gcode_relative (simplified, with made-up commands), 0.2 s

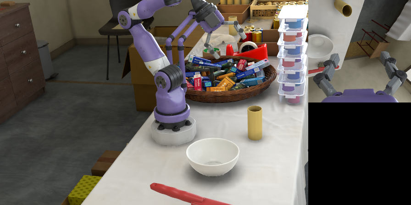R 208 -12 314, 57 -3 -82, 75 42 51, 82. Camera 452 -1217 722, -35 84 -42, 93 34 -10

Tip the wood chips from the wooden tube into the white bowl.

G91 G1 X14.9 Y10.6 Z-18.2 A11.4 B2.9 C-12.0 S82.0
